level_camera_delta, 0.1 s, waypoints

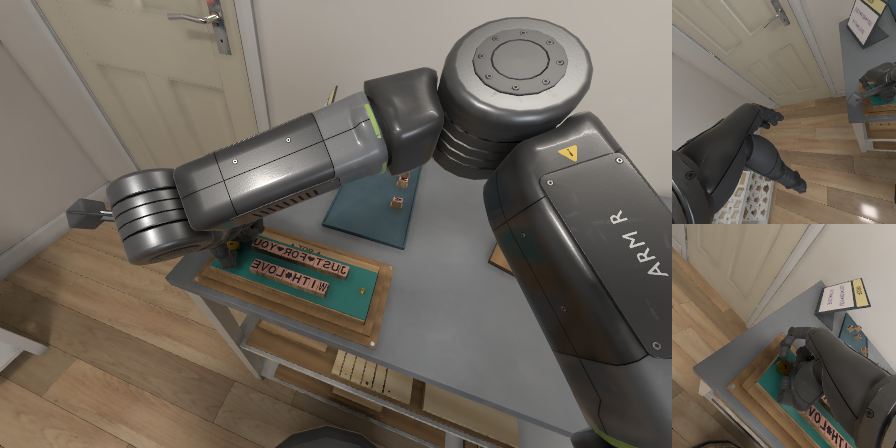R -157 378 268, 0 100 0, 5 0 100, 13, tips 9 28 106, 27 66 108, 7 45 70, -10 42 62, -21 41 57. L -379 129 114, 0 100 0, 20 0 -98, 96, tips 15 12 123, 21 -106 124, 4 -106 125, -13 -107 122, -28 -104 102. Base. Head -12 35. Camera 405, 4 75 66, 100 -5 0

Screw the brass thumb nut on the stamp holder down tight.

R501500500500500500489t500508499i499491498m500500499r500500500l500500500 L500500500500500500500 B501500500 E501499
